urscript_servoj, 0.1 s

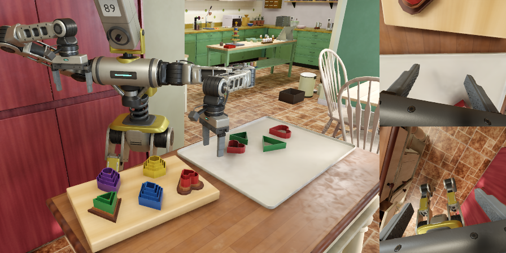R joints 127 36 -90 112 -54 98 -101, 324 -106 252, 0 0 -100, 0 -100 0, 110. L joints 106 75 -99 99 94 -96 -31, 412 413 102, 0 2 -100, -82 -58 -1, 81. Torso joints 402. Base. Camera 1269 465 546, -91 -14 -40, -15 99 1
servoj([2.2122, 0.6289, -1.5724, 1.9524, -0.9438, 1.7155, -1.7705]) # right
rq_move(0) # right
servoj([1.8561, 1.3133, -1.7335, 1.7241, 1.6423, -1.6808, -0.5458]) # left
rq_move(68) # left
set_torso([0.402])
set_base([0.000, 0.000, 0.0000])

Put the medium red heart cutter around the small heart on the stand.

servoj([1.8556, 1.4582, -1.7163, 1.8255, 1.6377, -1.6764, -0.4181]) # left
set_base([0.000, 0.000, 0.0001])
